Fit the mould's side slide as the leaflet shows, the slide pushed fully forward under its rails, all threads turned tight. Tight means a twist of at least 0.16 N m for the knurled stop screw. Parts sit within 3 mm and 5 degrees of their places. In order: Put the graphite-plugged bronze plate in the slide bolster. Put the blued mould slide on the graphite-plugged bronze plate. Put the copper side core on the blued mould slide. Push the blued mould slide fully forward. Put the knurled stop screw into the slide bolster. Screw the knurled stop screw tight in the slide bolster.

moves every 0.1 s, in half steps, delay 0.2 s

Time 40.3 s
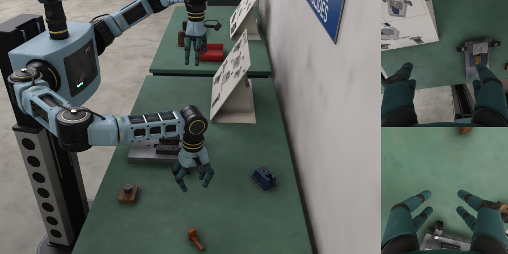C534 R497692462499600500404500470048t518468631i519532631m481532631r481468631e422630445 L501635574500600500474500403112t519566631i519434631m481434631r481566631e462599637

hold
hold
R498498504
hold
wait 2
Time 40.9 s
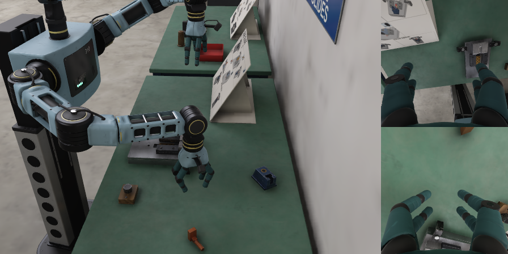C534 R497692463500600500404500471048t518468631i519532631m481532631r481468631e422630445 L501635574500600500474500403112t519566631i519434631m481434631r481566631e462599637

hold
B506499505
B516498513
B527497522
B535497529
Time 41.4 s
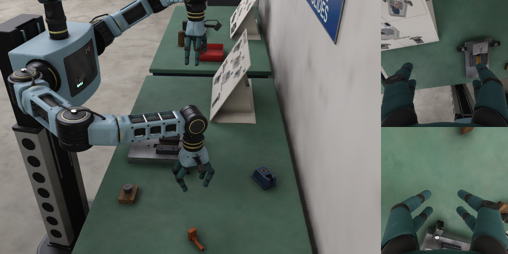C534 R498691463500600500405500470048t518468631i519532631m481532631r481468631e424630445 L501635574500600500475500403112t519566631i519434631m481434631r481566631e462599637

B542497534
B547496538
B548496539
B546496538
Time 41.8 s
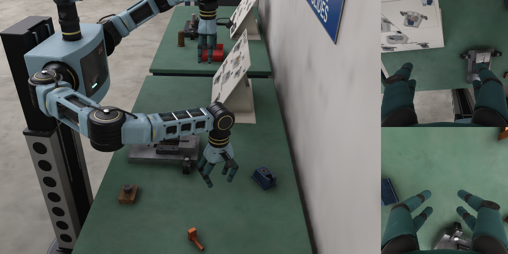C534 R519692469500600500407500462048t518468631i519532631m481532631r481468631e447630445 L514635580500600500483500401112t519566631i519434631m481434631r481566631e469600639

B541496534
B534497528
B525498520
B514499511
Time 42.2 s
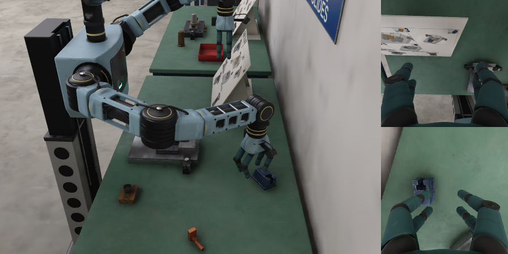C534 R547692480500600500412500452048t518468631i519532631m481532631r481468631e477630447 L530635589500600500494500400112t519566631i519434631m481434631r481566631e478599643

hold
hold
hold
hold
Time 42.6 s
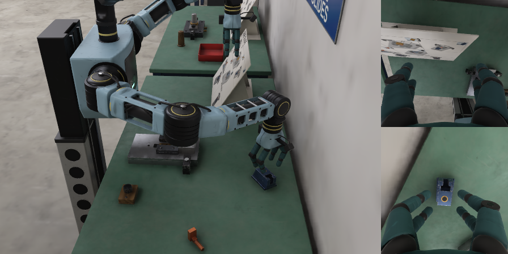C534 R557692484500600500414500449048t518468631i519532631m481532631r481468631e488630449 L535635593500600500498500400112t519566631i519434631m481434631r481566631e481599645

hold
hold
hold
hold
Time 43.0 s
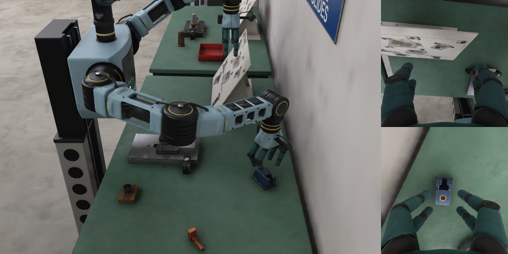C534 R556692484500600500414500449048t518468631i519532631m481532631r481468631e488630449 L534635593500600500498500400112t519566631i519434631m481434631r481566631e481599645

hold
hold
hold
R497512503500508500500
